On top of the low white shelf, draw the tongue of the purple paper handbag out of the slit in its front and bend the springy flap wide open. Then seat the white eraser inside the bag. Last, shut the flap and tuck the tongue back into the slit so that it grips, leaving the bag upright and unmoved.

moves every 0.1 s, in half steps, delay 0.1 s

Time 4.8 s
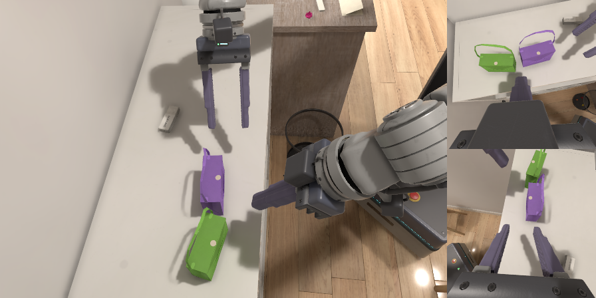C558 R492618340498582443400500504045e515565388 L503616304440579513521500598000e561565310

R502550500e500546498 L502550500e498546500
R502548500e500546502 L502546500e502546498
R502540502e499546506 L502540500e506546499
R502526502e501536506 L502526500e506536499
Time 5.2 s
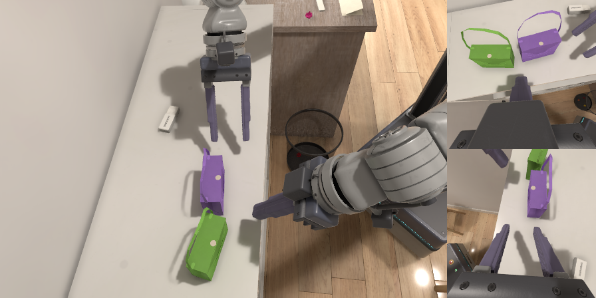C558 R492628340498582442400500504045e515575388 L502626304440579513521500598000e562575309

R502510502e502516504 L504510500e504516498
R502498500
hold
hold
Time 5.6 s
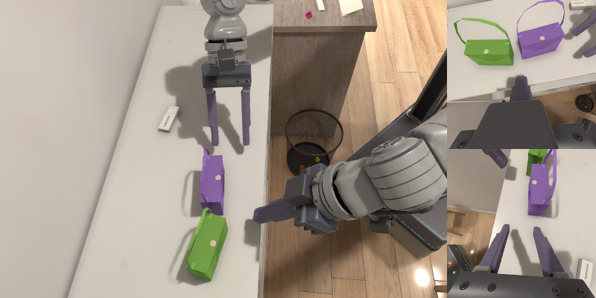C558 R492631340498581441400500504045e515580389 L503629304439578513521500598000e562580309

hold
R485506489506498501500 L490498505500498500500
R468512475512496501500 L481496508500496500500
R463516469516496501500 L475498510500496500500
R468516471516498499500 L475498510500496500500
